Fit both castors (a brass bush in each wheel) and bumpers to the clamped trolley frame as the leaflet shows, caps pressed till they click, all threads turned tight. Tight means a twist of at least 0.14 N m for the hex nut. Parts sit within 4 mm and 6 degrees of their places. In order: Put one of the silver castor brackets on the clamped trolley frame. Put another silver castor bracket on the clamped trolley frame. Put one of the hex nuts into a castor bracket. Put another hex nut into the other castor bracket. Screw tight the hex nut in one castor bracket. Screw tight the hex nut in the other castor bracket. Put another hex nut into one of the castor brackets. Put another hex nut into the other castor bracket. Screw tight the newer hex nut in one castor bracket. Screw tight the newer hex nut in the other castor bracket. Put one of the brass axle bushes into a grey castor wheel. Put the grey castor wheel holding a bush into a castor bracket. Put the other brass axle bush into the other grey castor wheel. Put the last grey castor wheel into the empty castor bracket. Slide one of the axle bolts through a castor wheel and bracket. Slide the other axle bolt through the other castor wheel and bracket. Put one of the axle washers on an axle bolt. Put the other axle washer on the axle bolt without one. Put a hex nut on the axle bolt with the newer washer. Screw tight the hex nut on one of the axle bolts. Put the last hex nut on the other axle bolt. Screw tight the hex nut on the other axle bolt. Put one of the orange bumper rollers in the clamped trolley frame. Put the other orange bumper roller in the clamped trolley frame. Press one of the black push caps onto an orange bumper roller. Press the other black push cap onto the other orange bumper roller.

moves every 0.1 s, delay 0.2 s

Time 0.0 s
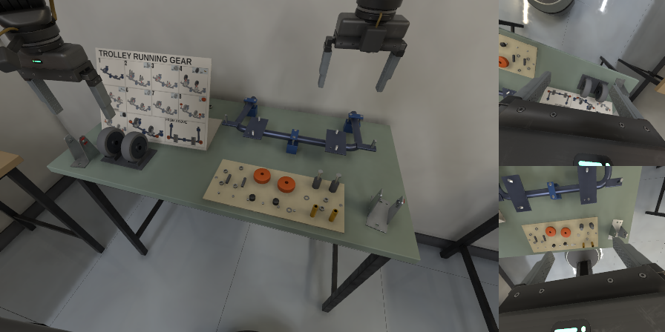C547 R554562365500600500599500485110e566497301 L415569351500600500401500515110e384496298

hold
R500499500 L500498500
R500495500e500495500 L500495500e500495500
R500490500e500490500 L500490500e500490500
R500485500e501484500 L501485500e500485500
R500481499e501481500 L501481499e500481500
R501476499e499478500 L500476499e500477500
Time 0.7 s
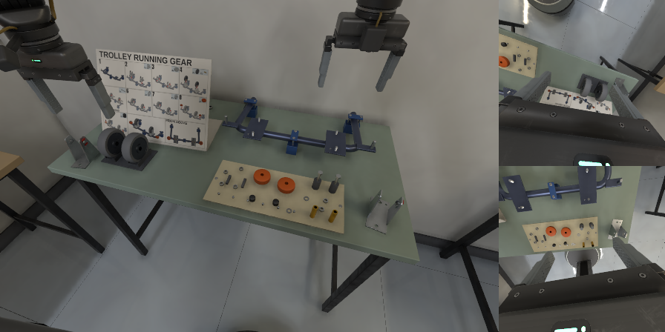C547 R554562365500600500599500485110e566496301 L415569351500600500401500515110e384495297

R501472500e496476499 L500472500e501475499
R500472500e495476499 L500472500e502475499
R499474500e497476499 L500475500e501476500
R500477500e500477500 L500477499e500477500
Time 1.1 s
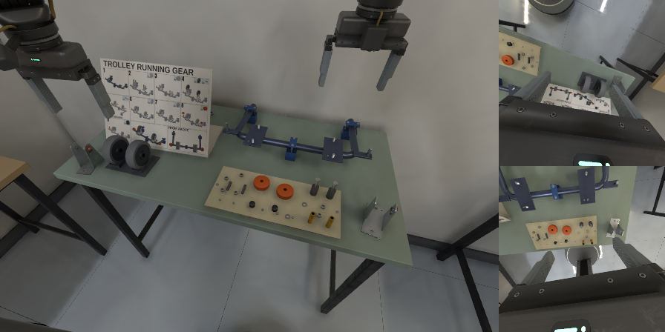C547 R555561365500600500599500485110e564496300 L415568351500600500401500515110e384494297

R501478500e501477500 L500478500e500478500
R501477500e500478500 L500477500e500477500
R500478500e501478500 L500478500e500478500
R500477500e500477500 L500477499e500477500
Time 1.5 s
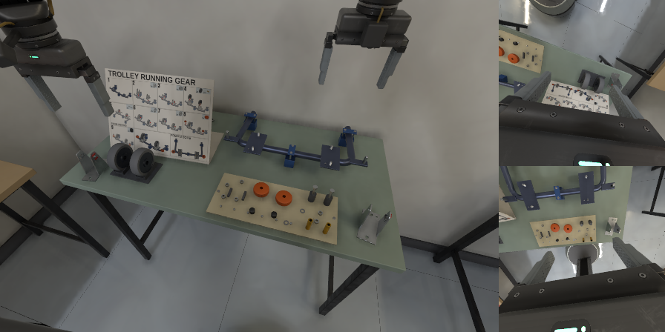C547 R554560365500600500599500485110e564496300 L415568351500600500401500515110e384494297

R500478499e501478500 L500478499e500478500
R500478499e501478500 L500478500e500478500
R500477500e500478500 L500477500e500478500
R500478500e500478500 L501477500e500478501
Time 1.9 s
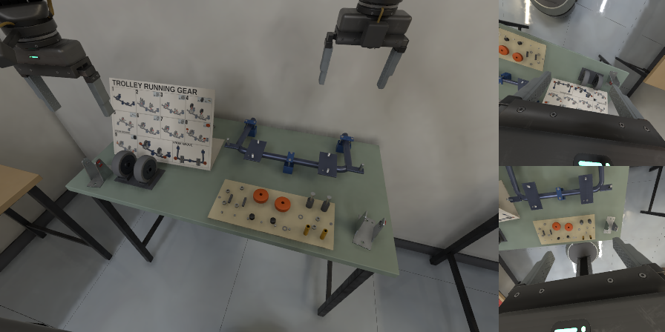C547 R554560365500600500599500485110e565496300 L415568351500600500401500515110e384494297

R500478500e500478500 L501478500e500478500
R500478500e500478500 L500478500e500478500
R500478500e501478500 L500478500e500478500
R500477500e500478500 L500477500e500478500
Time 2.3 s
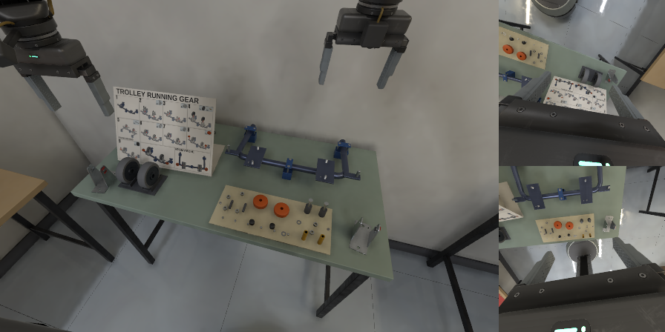C547 R554560365500600500599500485110e564496300 L415568351500600500401500515110e384494297

R501477499e500478500 L500478499e500478500
R501477500e500478500 L500478499e500478500
R500478500e501478500 L500478500e500478500
R500478500e501478500 L500477500e500477500
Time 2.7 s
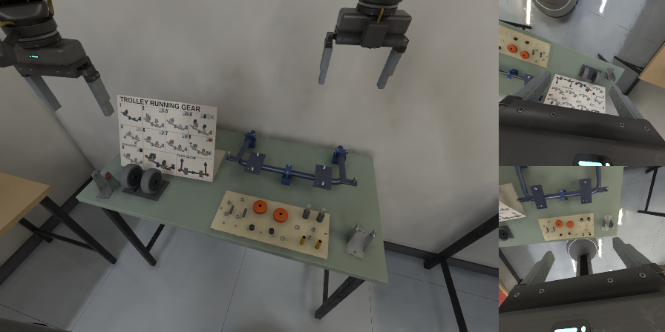C547 R554560365500600500599500485110e564496300 L415568351500600500401500515110e384494297

R500479500e501478500 L500478500e500478500
R500478500e500478500 L500478500e500478500
R500478499e500478500 L500479500e500478500
R500478499e501478500 L500478500e500478500
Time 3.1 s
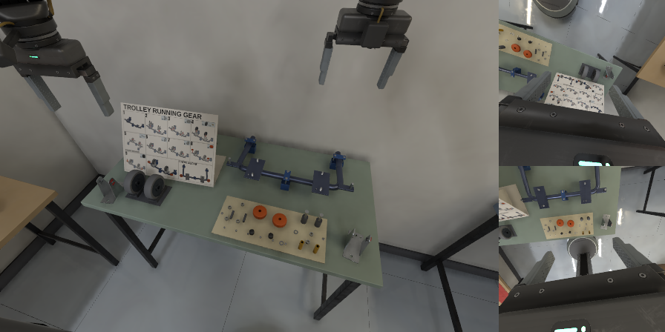C547 R554560365500600500599500485110e565496300 L415568351500600500401500515110e384494297

R500481500e504479501 L501481499e499480501
R500486500e505482502 L501486499e498483501
R500491500e504488501 L500491500e498489501
hold
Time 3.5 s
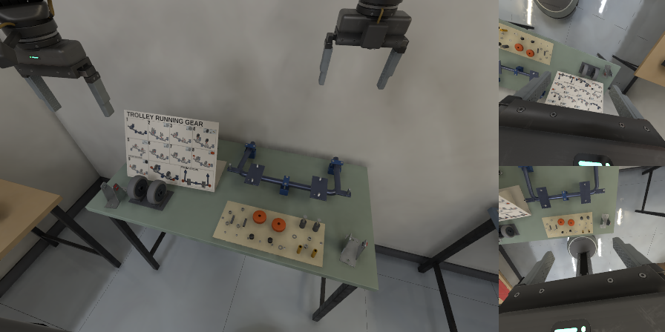C547 R554561365500600500599500485110e566496301 L415569351500600500401500515110e384495298

hold
hold
R500499500
hold
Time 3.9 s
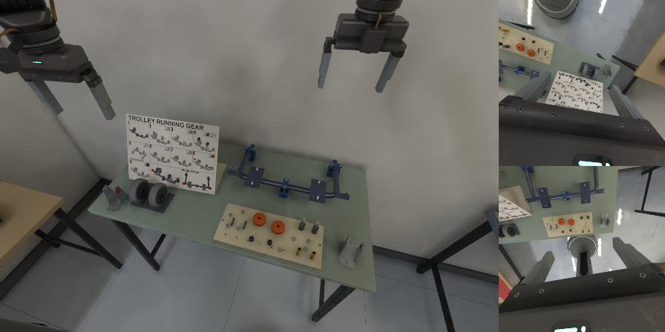C547 R554562365500600500599500485110e566497301 L415570351500600500401500515110e383496298

L501499499
B500500505
B500500519
L499500500 B500500537
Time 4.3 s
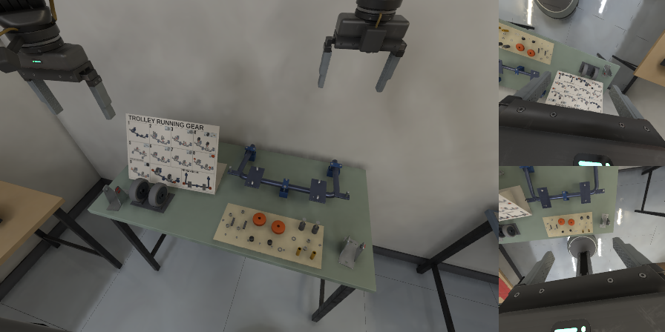C547 R554562365500600500599500485110e566497301 L415569351500600500401500515110e383496298

R496499500 L497500499 B500500553
B500500564
L495500498 B500500569
R498499499 B500500566
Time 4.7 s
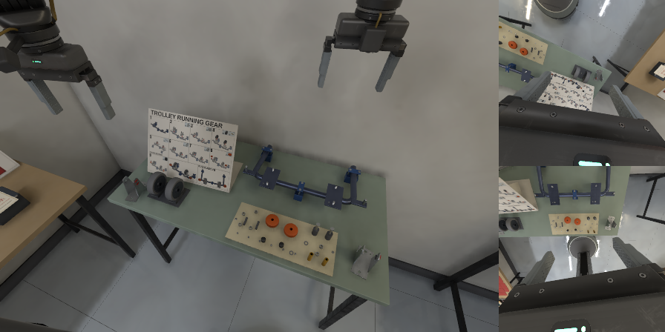C547 R554562365500600500599500485110e565498301 L414569351500600500401500515110e383496297

B500500558
B500500543
R505500499 L505499500 B500500525
B502500509
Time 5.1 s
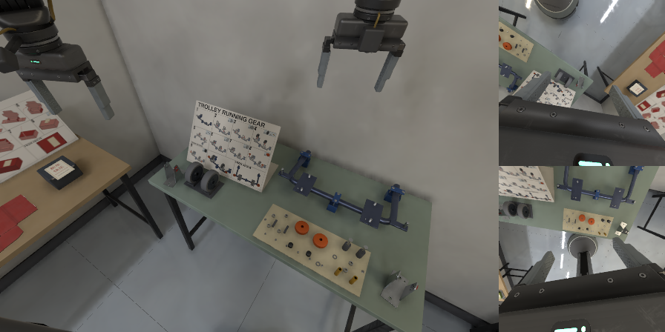C547 R554562365500600500599500485110e566498301 L414570350501600500401501515110e384496297

R504500500 L504500502 B510500501
R503501501 B523500499
B536500500
B546500500
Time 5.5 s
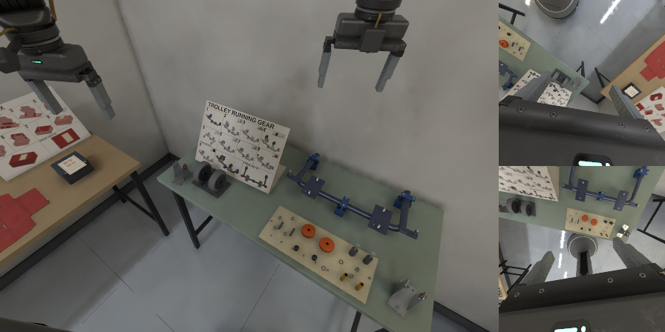C547 R554561365500600501599500485110e566498303 L415569351500600500401500515110e384496300

B554500500
B561500500
B564500500
B564500500
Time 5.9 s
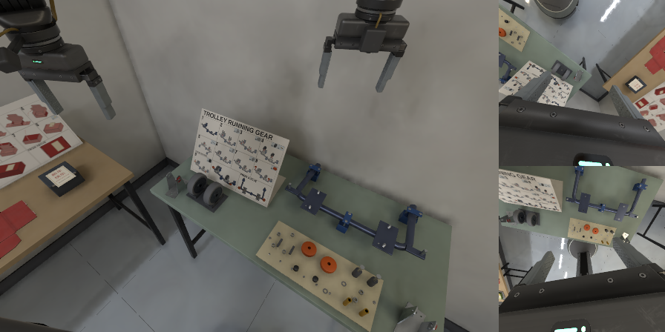C547 R554562365500600500599500485110e566497301 L415570351500600500401500515110e384496297

B560500500
B554500500
B546500500
B535500500
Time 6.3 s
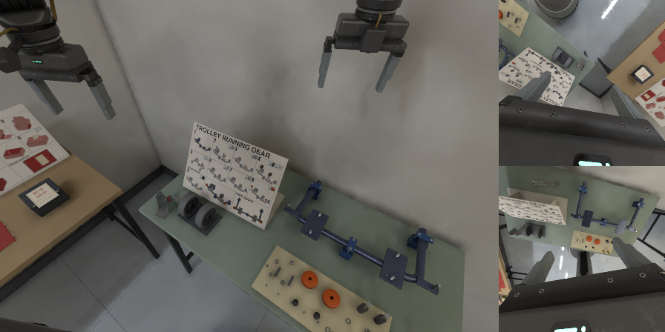C547 R554562365500600500599500485110e566497300 L415570351500600500401500515110e383496297

B524500500
B510500499
B502500490
L500497494 B499500473
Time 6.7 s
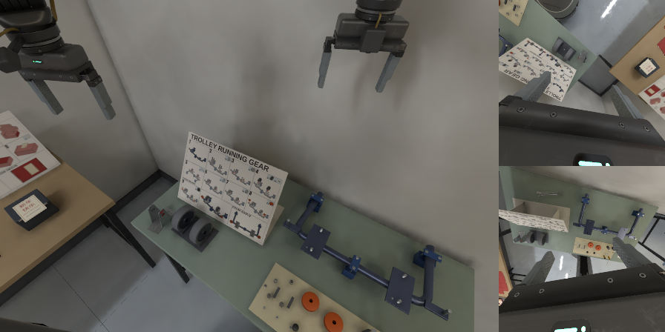C547 R554563364500600499599500485110e566497299 L415570351500600499401500515110e384496296

R502498496 B500500455
R505501501 L505499502 B500500442
R507503504 B500500435
B500500435
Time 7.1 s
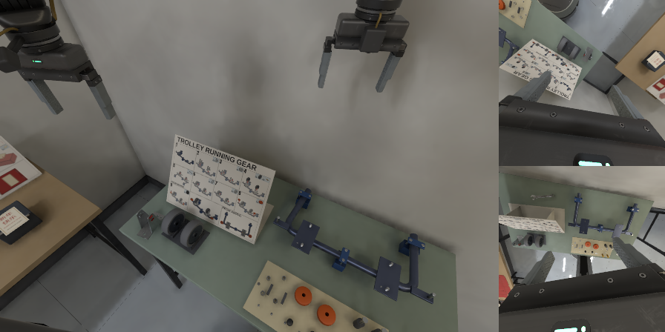C547 R555562365500600500599500485110e567497302 L415569351501600500401501515110e384496299

B500500443
B500500457
R495497496 B499500475
L496500498
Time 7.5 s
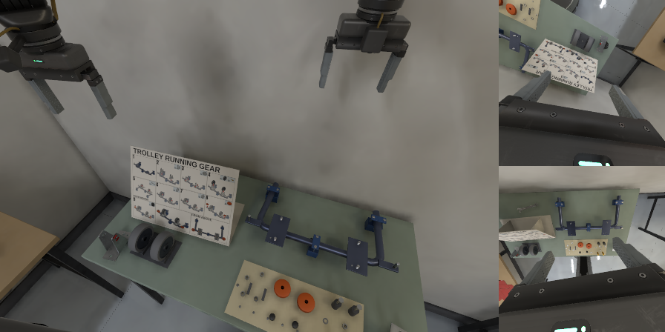C547 R555562364500600500599500485110e566497300 L415569351500600499401500515110e383496297

R495500501 L495502500
hold
hold
R502500500
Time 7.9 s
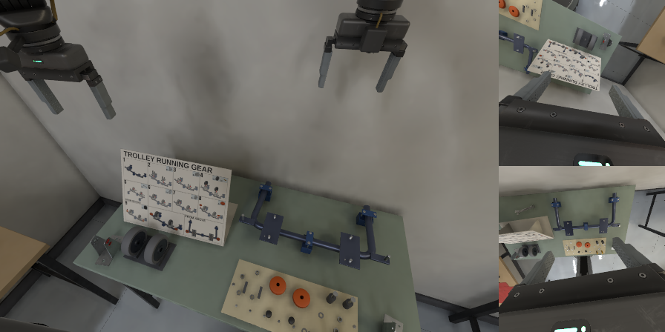C547 R555562365500600500599500485110e567497301 L415570351500600500401501515110e384496298

hold
hold
hold
hold
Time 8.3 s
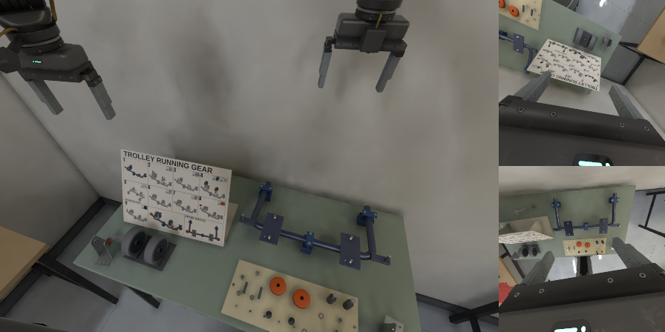C547 R554562365500600500599500485110e565497301 L415569351500600500401500515110e383496298

hold
hold
R506510492500496500466e520495495 L497512498501500499466
R510520482500492500500e540493492 L491527496503500498500
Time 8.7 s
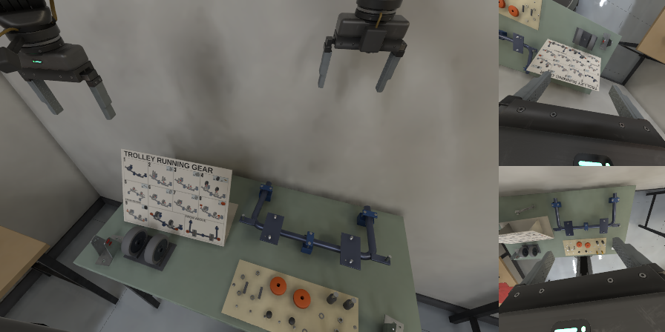C547 R554562365500600500599500485110e566497301 L415570351500600500401500515110e384496297

R516532472500483500500e558495489 L484545494506500496500
R517538466500474500500e563503489 L480554493509500495500
R519542462500469501500 L477560493510500494500e451556483
R519543461500468501500 L476561493509501494500e453563481
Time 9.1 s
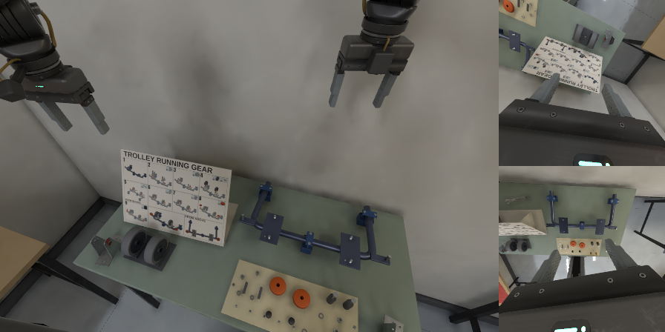C547 R559573356501600500600499506076e585496297 L409585349505600507401503515076e371508295

R520543461500468500500 L477560493508501495500e460566481
R521545460500468500500 L477561492507501496500e466565478
R522544461499468500500 L477561491505500497500e474559478
R521544461499468500500e536521493 L476561491503500498500e481550479
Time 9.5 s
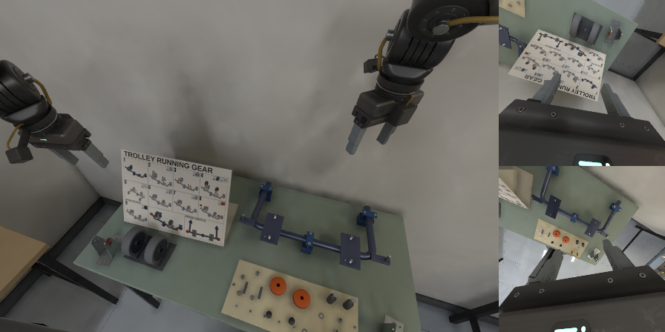C547 R567591340500600501588499548076e605501293 L401609347512598518402509517076e355533287

R521544461499468500500e538530495 L476561491501500500500e488540484
R521544462500468500500e538535495 L475561491499500502500e493530490
R522544462500468500500e523522495 L476562490496500503500e498523499
R521544462500468500500e533534492 L477561490495501504500
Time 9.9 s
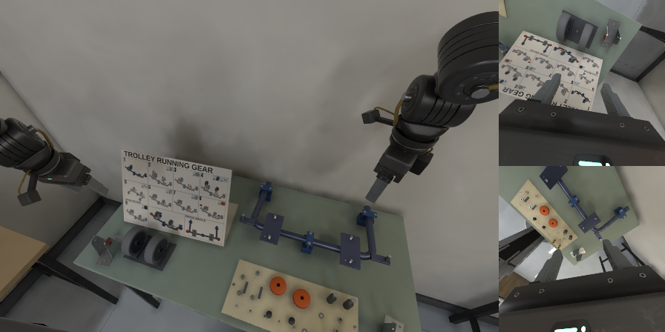C547 R575608325500600500559500581076e619511291 L391633343512597519402509517076e350549281

R520544461499467500500e535544492 L476563489493501505500
R520544462499467500500e535549490 L476563490492501506500
R521544463500467500500e530545488 L479562491491500506500e514521530
R521545463500468500500e528544485 L482561492491500506500e517528528
